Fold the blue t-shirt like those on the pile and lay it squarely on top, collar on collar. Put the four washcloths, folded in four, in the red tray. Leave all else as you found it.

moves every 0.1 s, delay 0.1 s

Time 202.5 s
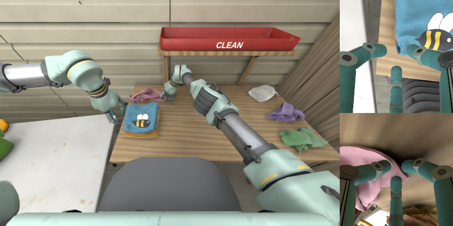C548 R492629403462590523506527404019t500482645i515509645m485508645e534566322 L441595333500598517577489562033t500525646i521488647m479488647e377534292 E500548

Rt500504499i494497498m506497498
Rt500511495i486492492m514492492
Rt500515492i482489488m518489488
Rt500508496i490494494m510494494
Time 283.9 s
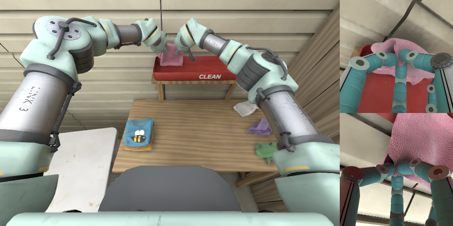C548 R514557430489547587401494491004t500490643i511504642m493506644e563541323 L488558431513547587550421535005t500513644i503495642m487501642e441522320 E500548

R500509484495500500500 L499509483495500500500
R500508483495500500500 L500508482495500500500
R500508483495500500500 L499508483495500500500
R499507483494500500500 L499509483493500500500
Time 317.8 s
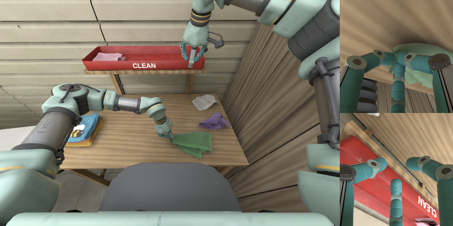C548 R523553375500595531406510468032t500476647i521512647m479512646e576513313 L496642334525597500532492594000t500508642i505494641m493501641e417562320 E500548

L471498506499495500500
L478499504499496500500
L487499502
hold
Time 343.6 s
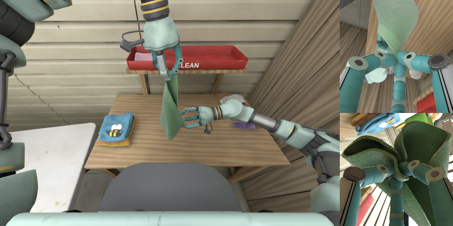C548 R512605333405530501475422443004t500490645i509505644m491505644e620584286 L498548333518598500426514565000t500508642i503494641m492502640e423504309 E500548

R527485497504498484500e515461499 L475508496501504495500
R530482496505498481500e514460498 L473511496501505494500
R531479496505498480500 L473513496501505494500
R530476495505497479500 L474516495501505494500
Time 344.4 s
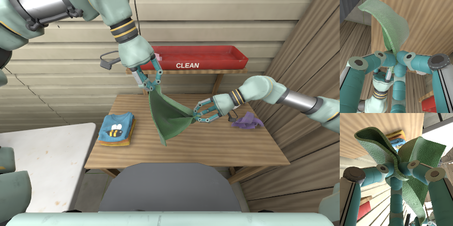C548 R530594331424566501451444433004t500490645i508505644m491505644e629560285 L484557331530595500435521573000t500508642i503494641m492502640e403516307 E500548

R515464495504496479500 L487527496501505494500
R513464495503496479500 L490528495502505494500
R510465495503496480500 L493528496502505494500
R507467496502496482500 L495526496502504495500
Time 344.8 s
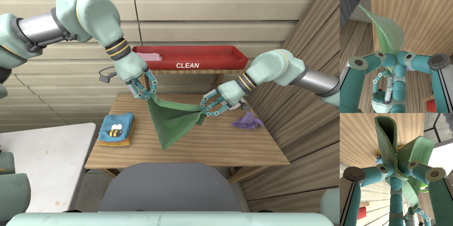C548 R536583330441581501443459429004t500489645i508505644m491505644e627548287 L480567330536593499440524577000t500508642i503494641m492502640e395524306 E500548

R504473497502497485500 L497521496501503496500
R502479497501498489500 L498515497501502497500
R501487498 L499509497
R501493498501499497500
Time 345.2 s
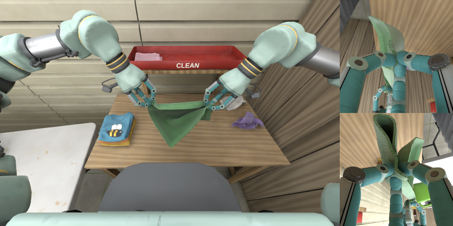C548 R538575329455589501439470427004t500489645i508505644m491504644e623537291 L480573329541591499444525579000t500508642i503494641m492502640e391531305 E500548

hold
hold
hold
hold
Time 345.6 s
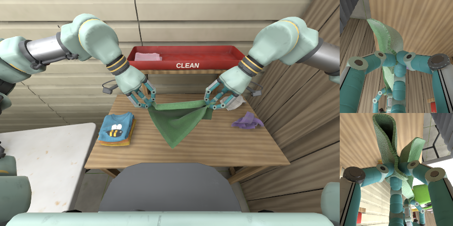C548 R539574329456590501439471426004t500489645i508505644m491504644e622536291 L480574329541591500444525579000t500508642i503494641m492502640e390532305 E500548

hold
hold
hold
hold
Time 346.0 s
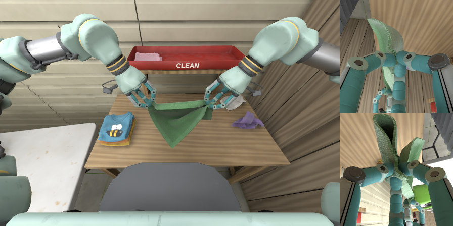C548 R539574329456590501439471426004t500489645i508505644m491504644e623536291 L480574329541591500444525579000t500508642i503494641m492502640e390532305 E500548

hold
hold
hold
hold
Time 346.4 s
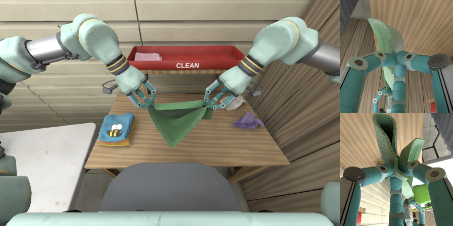C548 R539574329456590501439471426004t500489645i508505644m491504644e622536291 L480574329541591500444525579000t500508642i503494641m492502640e390532305 E500548

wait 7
R499498499500500501500 L500493499500500501500
R499498499499501502500t500528480i468482470m533482470 L501486500500499502500
R498499499499501505500t500527481i469482472m532482472 L502476501499499503500
R499499499499502507500t500525484i472484476m529484476 L504468501499498504500
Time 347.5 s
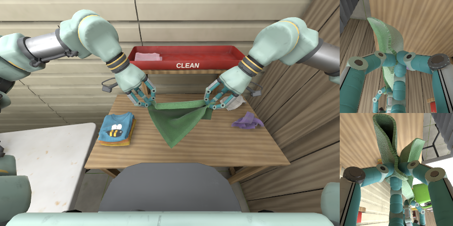C548 R538574329455589501439470426004t500489645i508505644m491504644e623536291 L480572329540592500444525579000t500508642i503494641m492502640e391531305 E500548

R499499500499502509500t500520488i477487482m524487482 L505462501499497506500
R499499500498503510500t500519489i479488484m522488484 L506460501499496507500
R499499499498503511500t500514492i484491489m517491489 L505465501499496506500
R499500499498503510500t500502498i497498498m504498498 L505472501499496505500
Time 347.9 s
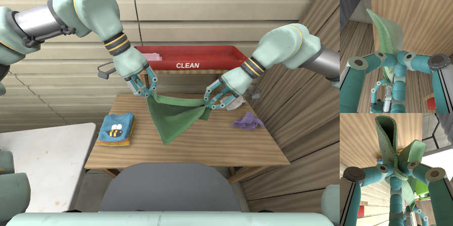C548 R538574329446584500441463428004t500489645i509505644m491505644e625540289 L481561330534594500440522577000t500508642i503494641m492502640e396523306 E500548

R500500499499502508500t500494501i506504502m494504502 L503480500499497504500
R500500499499502507500t500493501i508505502m493505502 L502484500499497504500
R500501500499501506500t500491501i510506502m490506502 L502487500
R500502499499501506500t500494501i506504501m494504501 L502489500499498502500
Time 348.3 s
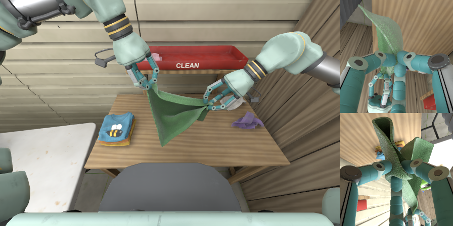C548 R538574329439579501443456431017t500483646i514508646m486508646e627543287 L482554331529596500436520574000t500508642i503494641m492502640e401516306 E500548

R501502499499501505500t500495500i505503500m495503500 L502490500500498502500
R501503499499501505500t500496500i503502500m497502500 L502491500500498502500
R501503499499501505500t500496500i504502500m496502500 L502491500500498502500
R501504500499502506500t500496500i503502500 L502492500499498502500
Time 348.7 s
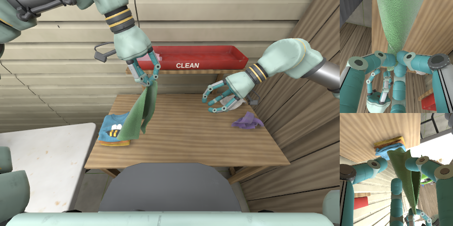C548 R538575329434575500445452432031t500476647i520512647m480512647e629546285 L483552331527596500434519573000t500508642i503494641m492502640e403513306 E500548

R501505500499502506500t500496500i504502500m496502500 L502493500499498502500
R501506499499501506500i503502500 L502494500499498502500
R500510499498502509500 L503494500500497503500
R499514499497502513500 L503494500500497503500
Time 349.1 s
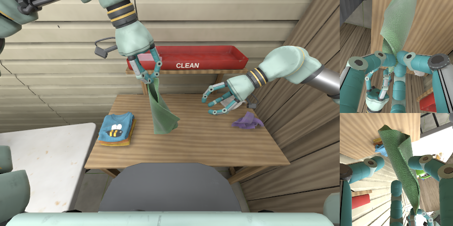C548 R538577330429571500447447433040t500472647i524514647m476514647e630549282 L484550332525597499432518571000t500508642i503494641m492502640e406510306 E500548

R498522500496502517500 L504494500500497503500
R498529500496502519500 L505494500499497503500
R497538500496503520500e506532485 L505494501499497503500
R496544500496504520500 L505494501499497503500
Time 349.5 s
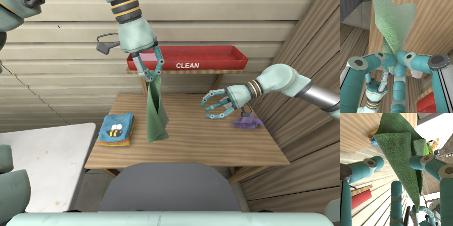C548 R538585330417556499457436437041t500472647i525514647m475514647e633557278 L485548332521598500429516568000t500508642i503494641m492502640e409508306 E500548

R495546499496504519500 L505495501500497503500
R495544499496503517500 L504496500500497502500
R495536499497502513500 L503497500500498502500
R496527499498502510500 L502498499
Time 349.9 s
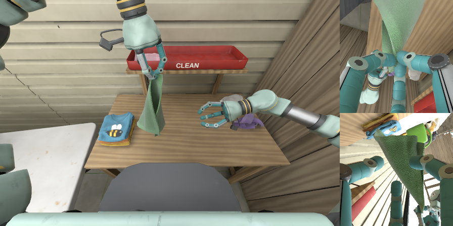C548 R536599330407538500469425442041t500472647i525514647m475514647e633568274 L487547333518598500426514566000t500508642i503494641m492502640e413506307 E500548

R497516499499501506500 L501498499500499501500
hold
R498501499
hold
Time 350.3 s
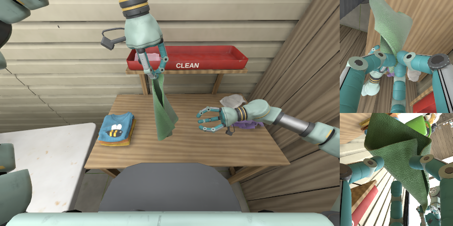C548 R535604330405531501474422443041t500472647i525514647m475514647e632574273 L488547333517599500425513565000t500508642i503494641m492502640e414505307 E500548

hold
hold
hold
L498499499
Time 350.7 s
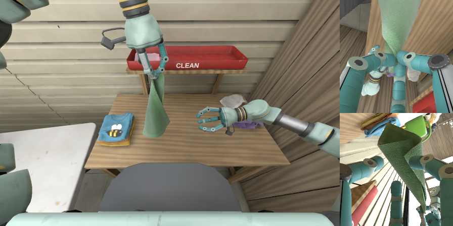C548 R535604330405531501474422443041t500472647i525514647m475514647e632574273 L488547333517599500425513565000t500508642i503494641m492502640e414505307 E500548

hold
hold
hold
hold
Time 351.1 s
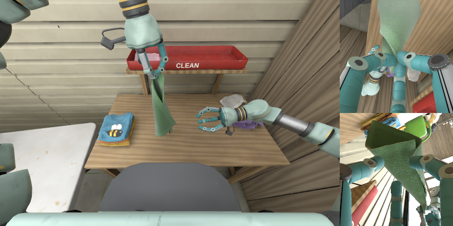C548 R535604330405531501474422443041t500472647i525514647m475514647e632574273 L488547333517599500425513565000t500508642i503494641m492502640e414505307 E500548

hold
hold
hold
hold
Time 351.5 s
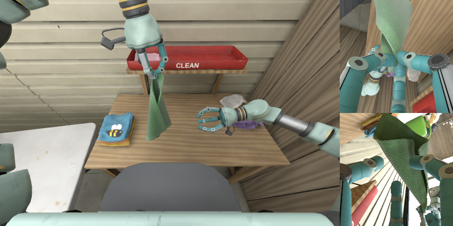C548 R535604330405531501474422443041t500472647i525514647m475514647e632574273 L488547333517599500425513565000t500508642i503494641m492502640e414505307 E500548

hold
hold
hold
hold
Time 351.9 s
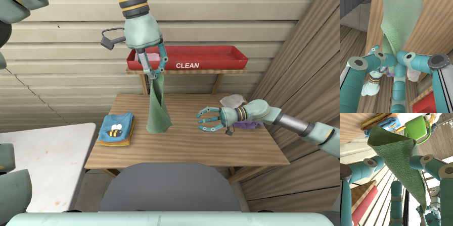C548 R535604330405531501474422443041t500472647i525514647m475514647e632574273 L488547333517599500425513565000t500508642i503494641m492502640e414505307 E500548

hold
hold
hold
hold
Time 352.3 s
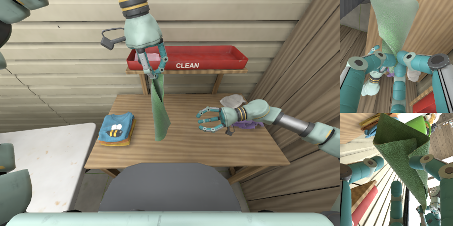C548 R535604330405531501474422443041t500472647i525514647m475514647e632574273 L488547333517599500425513565000t500508642i503494641m492502640e414505307 E500548

hold
hold
hold
hold
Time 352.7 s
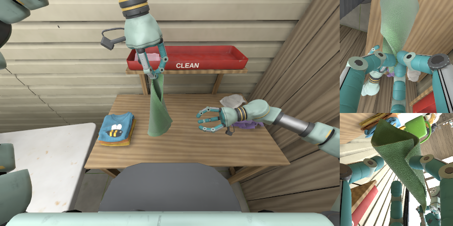C548 R535604330405531501474422443041t500472647i525514647m475514647e632574273 L488547333517599500425513565000t500508642i503494641m492502640e414505307 E500548

hold
hold
R497498499 L499499499500501500500
R495498499500499500500 L499499499501503500500
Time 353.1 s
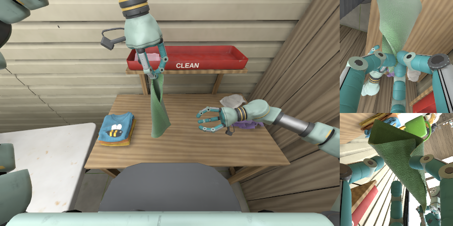C548 R535604330405531501474422443041t500472647i525514647m475514647e632574273 L488547333517599500425513565000t500508642i503494641m492502640e414505307 E500548

R491497499500497500500 L499499500501505500500
R488497498499496500500i499500500 L499499500502508500500
R485496498499496500500 L499499501502510499500
R483495498499495500500t500501500i499499500m501499500 L498499502502511499500
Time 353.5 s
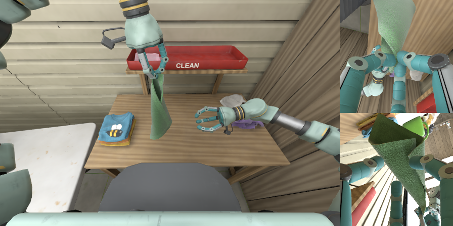C548 R533604330405531498476422442041t500472647i525514647m475514647e631574275 L488547334517599500429512570000t500508642i503494641m492502640e414505307 E500548

R482494498499495500500 L498499502502511500500
R482495499499494500500i499499500 L498498502502512500500
R481495499499494500500t500501500 L499498502502512500500
R482495498499494500500m501500500 L499498502502512500500
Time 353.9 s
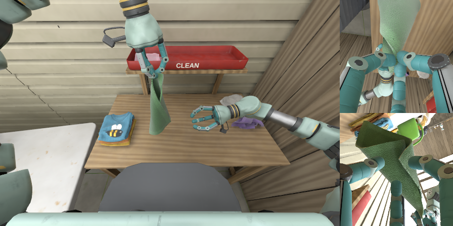C548 R527603330405531492479421442039t500473647i524514647m476514647e628575280 L488547335517598500439511579000t500508642i503494641m492502640e415505307 E500548

R481495498499495500500 L499499502503512500500
R481495498499495499500 L499499502503512500500
R482495498500495499500 L499499502503512500500
R484495498500495500500i499500500m501499500 L499499501502511500500
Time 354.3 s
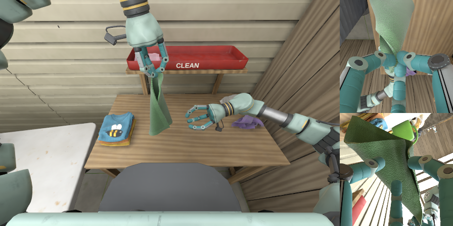C548 R522601329406531486483420442038t500473647i523513647m477514647e625576285 L488547336517599500450509586000t500508642i503494641m492502640e415505307 E500548

R488496499t500501500 L499499501501508500500
R491497499499497500500 L499499500501506499500
hold
R496498498
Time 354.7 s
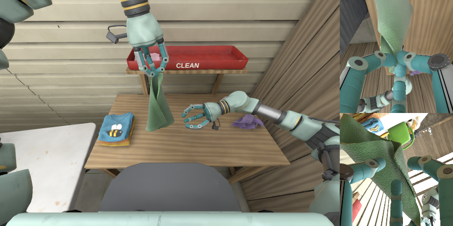C548 R518601329407531482485420442036t500474646i523513647m478513647e622576288 L488547336517598500458508591000t500508642i503494641m492502641e415505307 E500548

L499499499500501500500
hold
hold
hold
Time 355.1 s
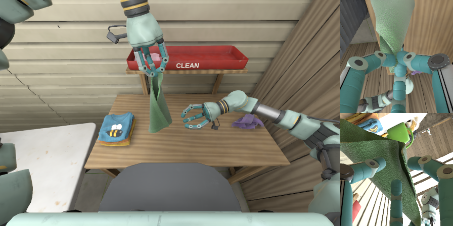C548 R518601329407531481485420442036t500474646i522513647m478513647e621576289 L488547337518598500460508591000t500508642i503494641m492502641e415505307 E500548

hold
L499498498
hold
hold
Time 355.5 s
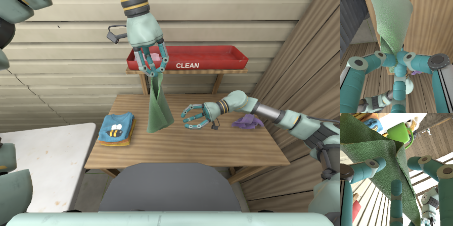C548 R518601329407531481485420442036t500474646i522513647m478513647e621576289 L488547337518598500459508591000t500508642i503494641m492502641e415505307 E500548

hold
hold
hold
hold
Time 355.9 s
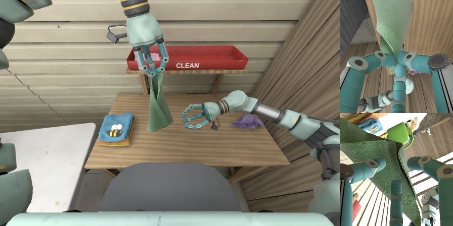C548 R518601329407531481485420442036t500474646i522513647m478513647e621576289 L488547337518598500459508591000t500508642i503494641m492502641e415505307 E500548

hold
hold
hold
hold
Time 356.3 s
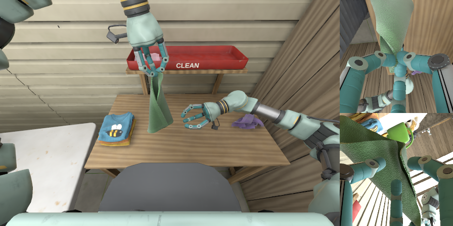C548 R518601329407531481485420442036t500474646i522513647m478513647e621576289 L488547337518598500459508591000t500508642i503494641m492502641e415505307 E500548

hold
hold
hold
hold
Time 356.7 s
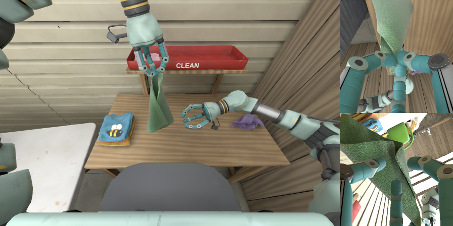C548 R518601329407531481485420442036t500474646i522513647m478513647e621576289 L488547337518598500459508591000t500508642i503494641m492502641e415505307 E500548

hold
hold
hold
hold
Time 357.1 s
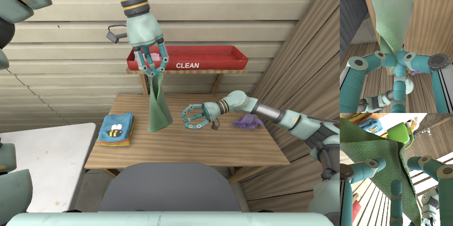C548 R518601329407531481485420442036t500474646i522513647m478513647e621576289 L488547337518598500459508591000t500508642i503494641m492502641e415505307 E500548

hold
hold
hold
hold
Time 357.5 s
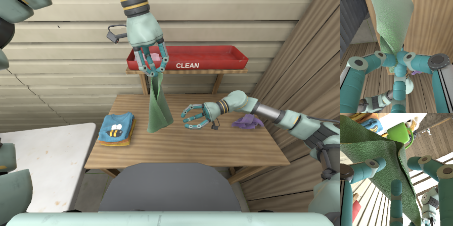C548 R518601329407531481485420442036t500474646i522513647m478513647e621576289 L488547337518598500459508591000t500508642i503494641m492502641e415505307 E500548

hold
hold
hold
hold
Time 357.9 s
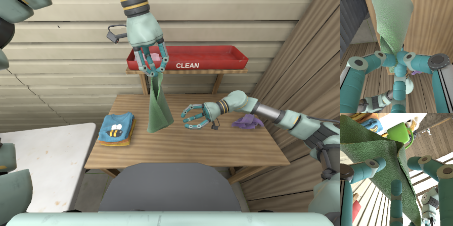C548 R518601329407531481485420442036t500474646i522513647m478513647e621576289 L488547337518598500459508591000t500508642i503494641m492502641e415505307 E500548

hold
hold
hold
hold
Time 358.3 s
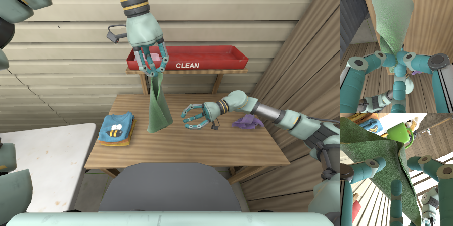C548 R518601329407531481485420442036t500474646i522513647m478513647e621576289 L488547337518598500459508591000t500508642i503494641m492502641e415505307 E500548

hold
hold
hold
hold
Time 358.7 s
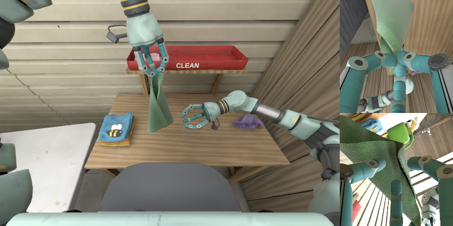C548 R518601329407531481485420442036t500474646i522513647m478513647e621576289 L488547337518598500459508591000t500508642i503494641m492502641e415505307 E500548

hold
hold
hold
hold
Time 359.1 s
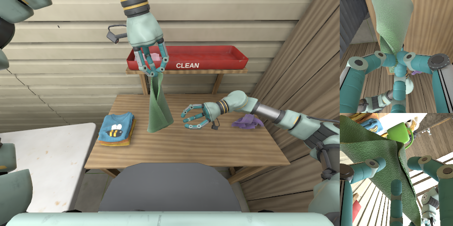C548 R518601329407531481485420442036t500474646i522513647m478513647e621576289 L488547337518598500459508591000t500508642i503494641m492502641e415505307 E500548

R498497499
R495496499498500499500
R492494499496499499500
R488493499494499498500
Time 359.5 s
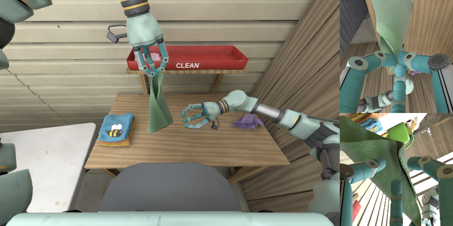C548 R517600329407531481485419443036t500474646i522513647m478513647e621576290 L488547337518598500459508591000t500508642i503494641m492502641e415505307 E500548

R485492499492498498500
R484491499491498497500
R483491498491498497500
R482492498490498497500
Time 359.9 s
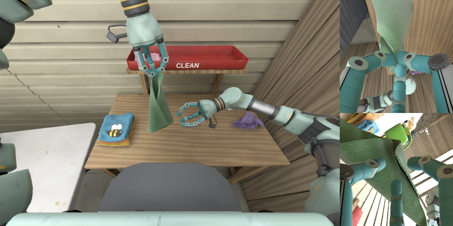C548 R513598329408531476484415450036t500474646i522513647m478513647e618575293 L488547337518598500459508591000t500508642i503494641m492502641e415505307 E500548

R482493497490498498500
R482494497490497498500
R482495497490497497500
R483497497491498497500
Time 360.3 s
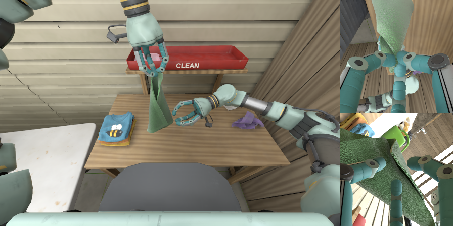C548 R507596328410531470483410459036t500474646i522513647m478513647e614574298 L488547336518598500459508591000t500508642i503494641m492502641e415505307 E500548

R483498496493498498500
R483499496495499499500
R483500495
R483501494
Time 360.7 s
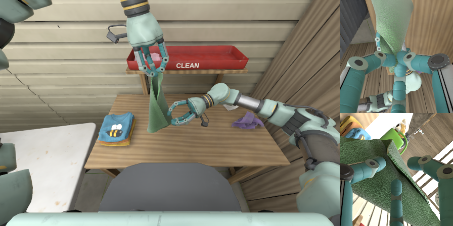C548 R502596327411530465482408466036t500474646i522513647m478513647e609574302 L488547336518598500459508591000t500508642i503494641m492502641e415505307 E500548

R483503493
R484504492
R485505492
R487505492
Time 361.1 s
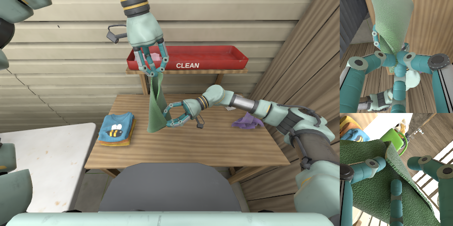C548 R497597326411530465482408466036t500474646i522513647m478513647e606575304 L488547336518598500459508591000t500508642i503494641m492502641e415505307 E500548

R489504493
R492503495
hold
hold
